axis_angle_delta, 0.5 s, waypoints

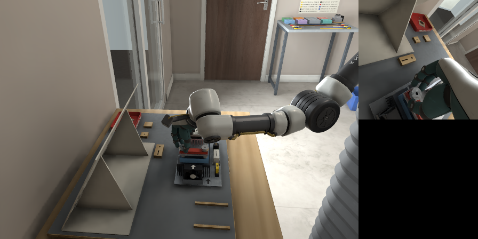R 585 -288 952, -1 0 -100, 27 -96 -1, 23, tips 15 27 124, 25 66 126, 5 66 125, -10 43 56, -22 42 51. Base. Camera 727 378 1466, -17 -84 -52, -98 21 -2

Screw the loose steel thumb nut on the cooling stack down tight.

position: 0.0 -0.1 0.1; rotation: 0.01 -0.01 1.00 59.5; gripper: 2.4; thumb: 0.0 0.0 0.0; index: 0.0 0.0 0.0; middle: 0.1 0.0 0.0; ring: 0.0 -0.2 0.9; little: 0.0 -0.2 0.7
base: 0.0 0.0 0.0
